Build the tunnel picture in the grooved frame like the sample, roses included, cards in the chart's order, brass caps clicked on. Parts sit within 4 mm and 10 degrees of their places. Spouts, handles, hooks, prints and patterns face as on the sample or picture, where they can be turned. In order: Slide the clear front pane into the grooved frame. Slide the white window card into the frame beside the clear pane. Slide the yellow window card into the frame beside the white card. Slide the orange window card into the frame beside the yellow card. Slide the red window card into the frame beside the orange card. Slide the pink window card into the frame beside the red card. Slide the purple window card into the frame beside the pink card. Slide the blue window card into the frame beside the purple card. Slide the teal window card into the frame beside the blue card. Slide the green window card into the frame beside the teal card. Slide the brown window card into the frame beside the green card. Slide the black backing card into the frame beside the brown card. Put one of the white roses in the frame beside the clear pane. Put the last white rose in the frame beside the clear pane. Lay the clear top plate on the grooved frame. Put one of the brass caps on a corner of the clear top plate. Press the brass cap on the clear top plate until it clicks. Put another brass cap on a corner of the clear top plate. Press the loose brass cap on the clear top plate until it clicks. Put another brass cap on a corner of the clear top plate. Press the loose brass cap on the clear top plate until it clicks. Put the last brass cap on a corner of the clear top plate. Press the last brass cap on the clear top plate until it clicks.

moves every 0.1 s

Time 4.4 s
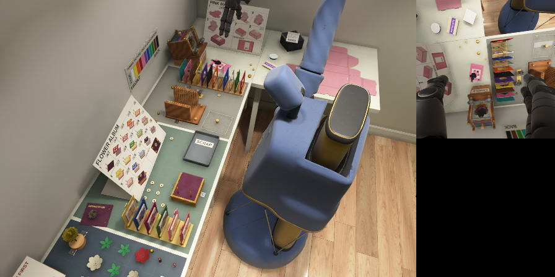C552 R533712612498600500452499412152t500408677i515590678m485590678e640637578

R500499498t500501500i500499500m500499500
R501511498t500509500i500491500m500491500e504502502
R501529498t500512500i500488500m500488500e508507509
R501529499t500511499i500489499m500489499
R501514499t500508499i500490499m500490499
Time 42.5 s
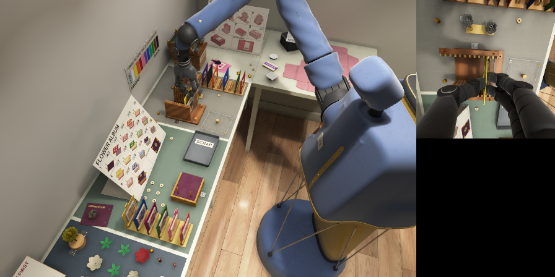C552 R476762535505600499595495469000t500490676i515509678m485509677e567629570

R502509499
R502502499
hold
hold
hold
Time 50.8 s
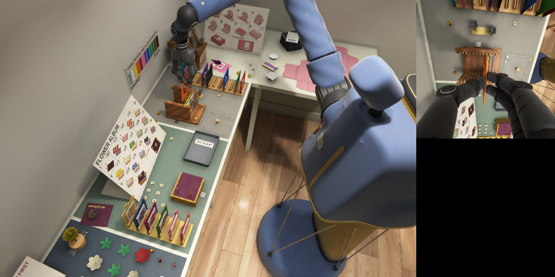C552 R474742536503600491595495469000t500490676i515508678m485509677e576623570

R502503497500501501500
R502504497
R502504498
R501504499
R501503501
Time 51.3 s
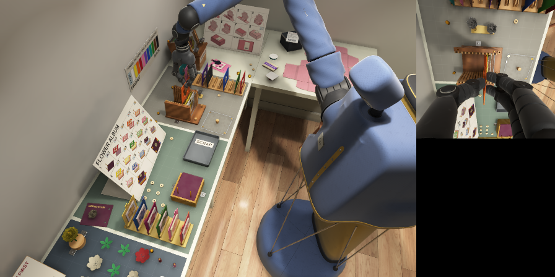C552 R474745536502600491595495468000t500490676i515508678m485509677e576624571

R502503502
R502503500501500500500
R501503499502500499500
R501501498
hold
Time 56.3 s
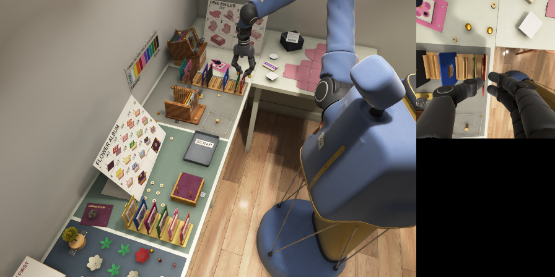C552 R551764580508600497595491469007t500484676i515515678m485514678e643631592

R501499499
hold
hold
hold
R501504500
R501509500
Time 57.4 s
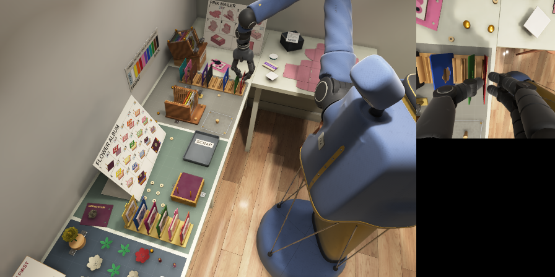C552 R551771580508600497595491469007t500484676i515515678m485514678e641635595

hold
Rt500504500i500496500m500496500
Ri500495500m500495500
Rt500504500i500495500
Rt500504500i500495500m500495500
Rt500503499i500498499m500498499
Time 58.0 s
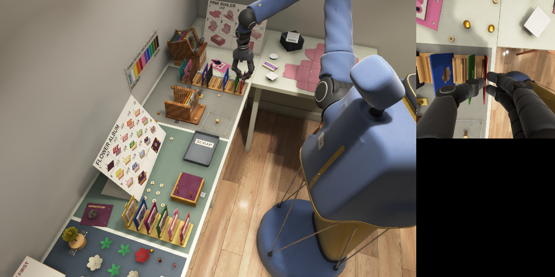C552 R550771580508600497595491469000t500488677i515510678m485510678e641635595

Rt500509496i500494497m500493497
Rt500515492i500489494m500489494
Rt500516492i500488494m500488494
Ri500488494m500487494
Ri500488495
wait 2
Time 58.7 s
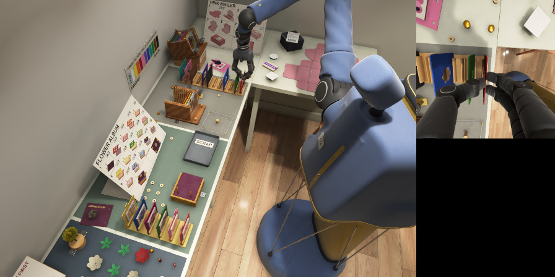C552 R551771580508600497595491469000t500490676i515509677m485509677e641635595

R501486499
R500473498
R498462491
R496457483500500501500
R493452478499500501500
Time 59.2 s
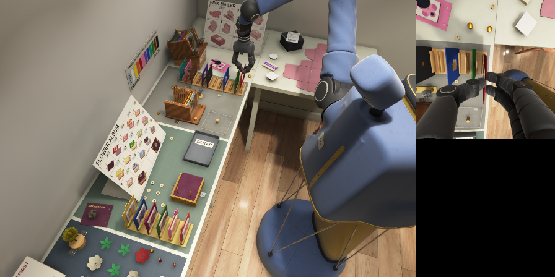C552 R549755575507600497595492469000t500490676i515509677m485509677e645628589

R491452476
R481459476498500500500e491483487
R469468477498500501500e477487490
R457482481498500501500
R450493485
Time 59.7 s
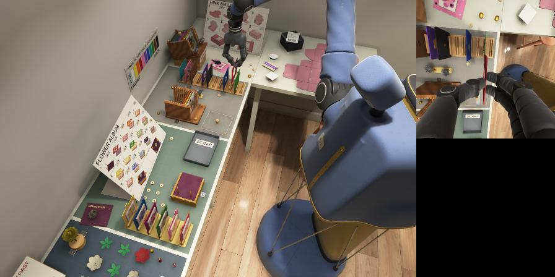C552 R533738564506600495595493470000t500490676i515509677m485509677e636619582

R448500487498500501500
R448500488
R448500488499500502500
R448500487
R448500488499500502500
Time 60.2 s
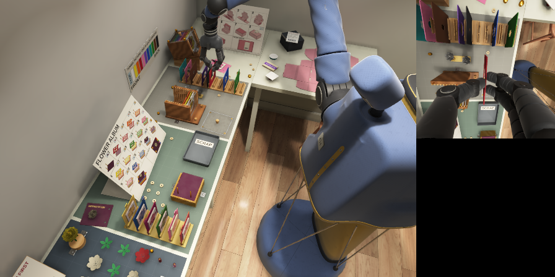C552 R505739558506600493595493470000t500490676i515509677m485509677e609617578

R447500488499501503500
R449500485499501503500
R452501480e457515496
R457501475499500502500e459516497
R464502473e464512493
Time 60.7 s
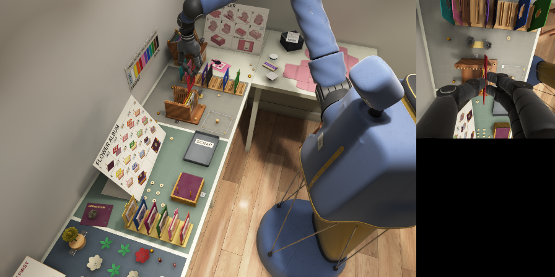C552 R478740547504600492595494469000t500490676i515509677m485509677e585620572

R473501471e471514498
R483502473e477517502
R491504482
R496505489
R499502494
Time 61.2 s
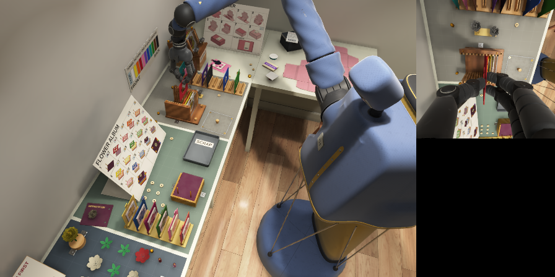C552 R471742538503600492595495469000t500490676i515509677m485509677e574624570

R501500497
R501499499
hold
hold
hold
R502500498
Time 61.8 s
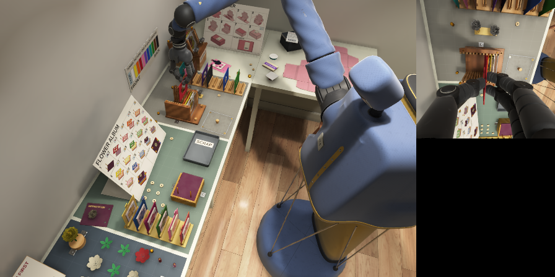C552 R471742537503600491595495469000t500490676i515509677m485509677e574625570

R502502497500500501500
R502503498
R502503499
R502504499
R502504500
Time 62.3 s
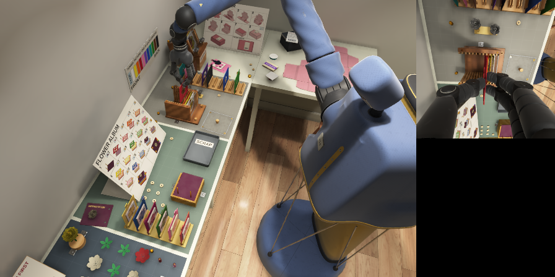C552 R471745537502600491595495469000t500490676i515509677m485509677e574626571

R502503502
R502503501501500500500
R501504499502500500500
hold
hold
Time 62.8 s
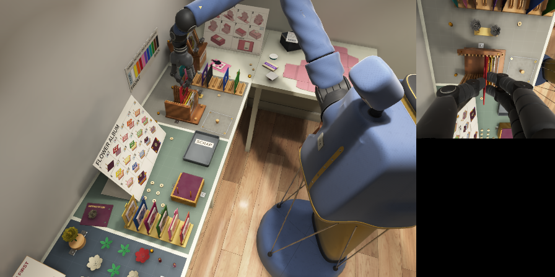C552 R471747538502600493595496469000t500490676i515509677m485509677e573626571

hold
R500505496503500499500
R499515493505500498500e479509495
R499529493505499498500e476523504
R500539497e480527509
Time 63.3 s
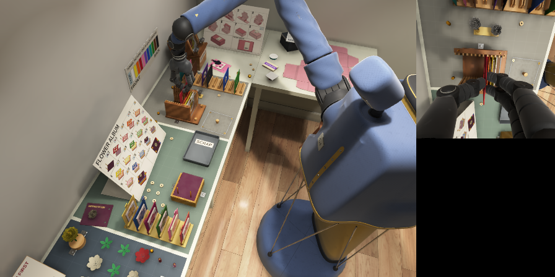C552 R471757536505600499595495470000t500490676i515509677m485509677e567630570

R501534499501500500500
R502520498
R502509498
R502503498
hold
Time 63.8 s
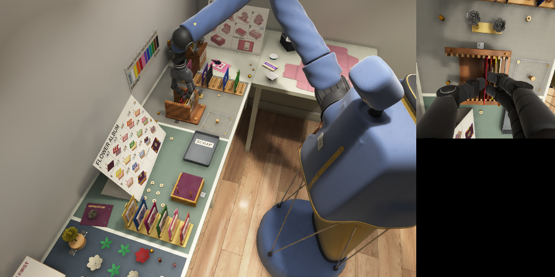C552 R471766536505600499595495469000t500490676i515509677m485509677e563635572

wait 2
Rt500508497i500494498m500494498
Rt500501500i500499500m500499500
Rt500498500i500501500m500501500
Rt500497500i500503500m500503500
Rt500498499
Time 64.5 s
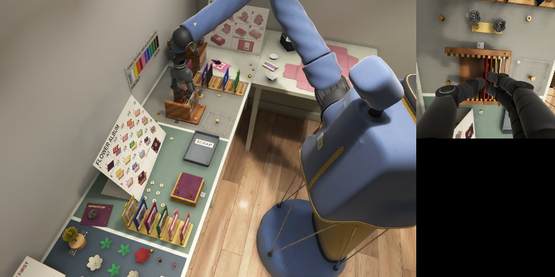C552 R471766536504600499595495469001t500487676i515511678m485511678e563635572

hold
hold
Ri500501500m500501500
R501493502
R501483508t500499501i500501500m500501500
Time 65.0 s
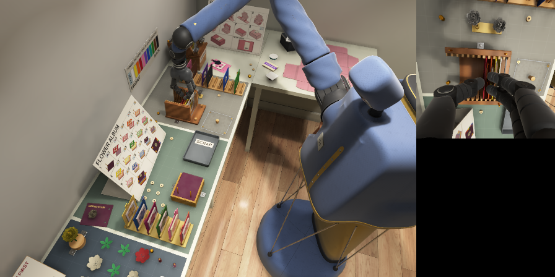C552 R471765536504600499595495469004t500486675i515513678m485513678e563635572

R502481521500500501500t500498501i500501500m500501500
R504488537i500501500m500501500
R504496549i500501500m500501500
R503500552501500501500m500501500e513511517
R503501552
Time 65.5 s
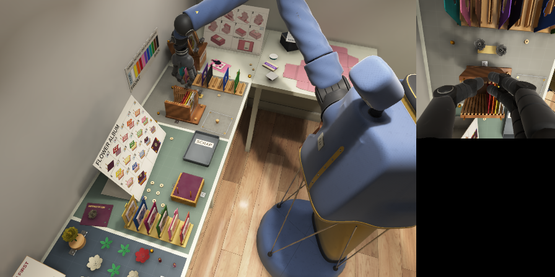C552 R472760556503600499595497469007t500485676i515514678m485514678e572636578

R505501552501500501500
R505501552
R504500553501500501500
R504501552
R504501550502500501500
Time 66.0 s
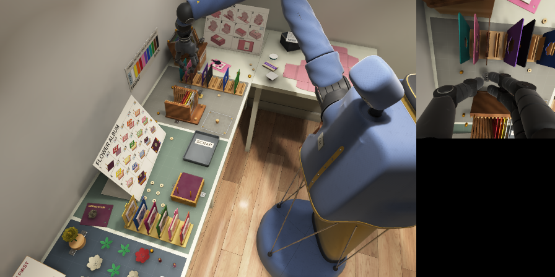C552 R474762585502600498595498469007t500485676i515514678m485514678e578640584

R503501545502500502500
R503501538
R503501528e498511506
R502502516e496510504
R501502508
